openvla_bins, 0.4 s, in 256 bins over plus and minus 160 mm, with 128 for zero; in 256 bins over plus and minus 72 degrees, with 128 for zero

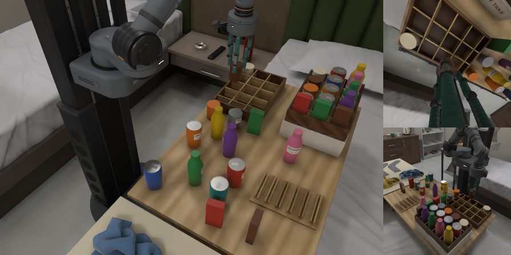R 169 -237 1145, -2 73 68, 68 51 -53, 47. Base. Camera 1562, 0 -73 -69

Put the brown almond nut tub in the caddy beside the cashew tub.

156 110 175 127 115 115 76 128 128 128
